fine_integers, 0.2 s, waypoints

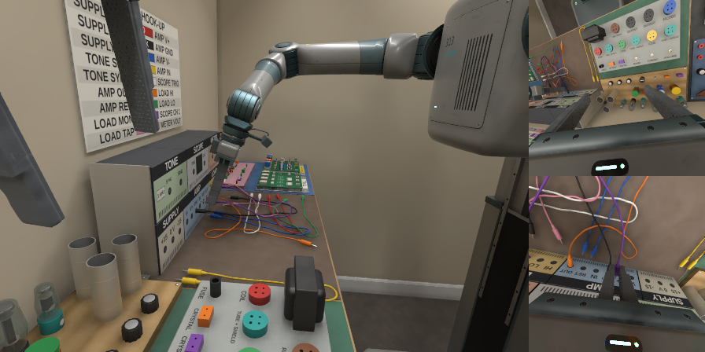R 649 -97 91, 32 3 -95, -8 100 1, 11. L 616 384 314, 3 -33 -94, 9 94 -33, 128. Base. Camera 463 610 367, 6 -96 -28, -100 -8 3
64924,-9739,9108,-1065,28161,271,1056,61630,38392,31421,1260,30554,-5176,12800,0,0,0

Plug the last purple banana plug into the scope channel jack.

64954,-15533,13321,-459,28268,122,31,61627,38418,31392,1254,30558,-5164,12800,-12,3,0
